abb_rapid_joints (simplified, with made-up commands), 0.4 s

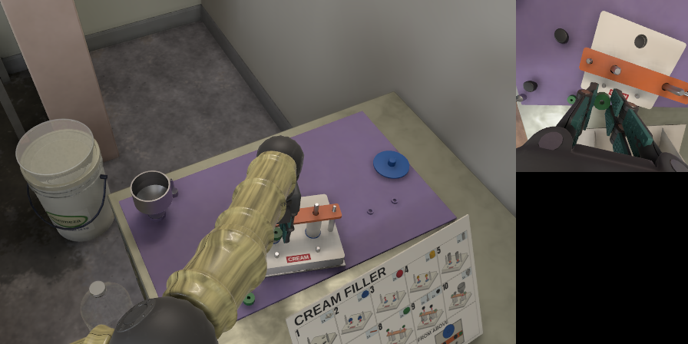R joints 137 35 31 94 -52 -66 -25, 789 -303 153, 0 0 -100, 83 -56 0, 24. Torso joints 519. Base. Camera 306 -736 1132, 45 45 -77, 71 -70 0
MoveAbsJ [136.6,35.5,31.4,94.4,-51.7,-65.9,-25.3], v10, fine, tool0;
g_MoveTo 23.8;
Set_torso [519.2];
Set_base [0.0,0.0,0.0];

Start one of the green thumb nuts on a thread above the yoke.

MoveAbsJ [132.5,35.3,36.3,86.2,-52.8,-71.1,-45.3], v150, fine, tool0;
g_MoveTo 0.4;
